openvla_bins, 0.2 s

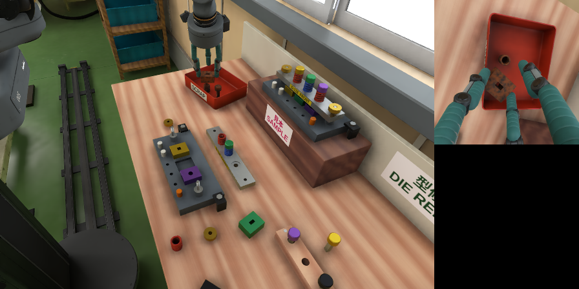R -31 -257 921, 1 44 90, 4 -90 44, 54. Base. Camera 580, 1 -71 -70

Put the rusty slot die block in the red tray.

134 105 154 128 137 136 92 128 128 128
